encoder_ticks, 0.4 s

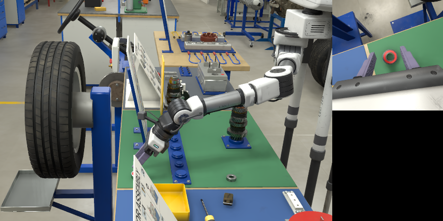R joints -71 90 102 61 69 47 25, 858 414 64, 57 -8 -81, -12 -99 1, 59. Torso joints 686. Base. Camera 883 1626 748, -8 -92 -38, -100 8 4
1238,3075,3210,2738,2828,2579,2334,59,686,0,0,2048

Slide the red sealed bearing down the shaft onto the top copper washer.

1242,3077,3218,2738,2835,2573,2318,59,686,0,0,2048
